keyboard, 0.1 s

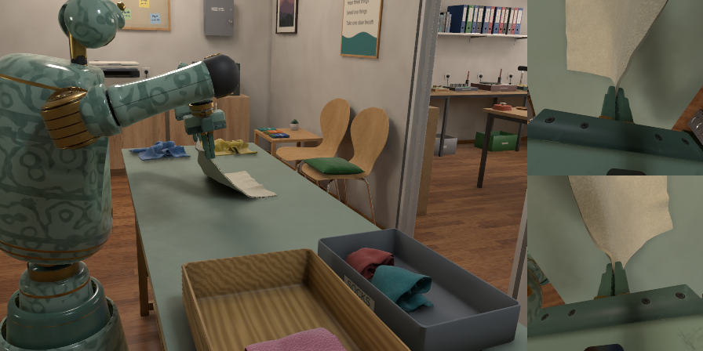R -147 321 1329, 14 99 7, 94 -16 29, 3. L -217 323 1571, 16 99 6, -94 17 -29, 3. Base. Camera 469, 1 28 96, 100 -2 0

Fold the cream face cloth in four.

R> d1 r14 s1 l1 x2 L> r15 s1 l1 x2
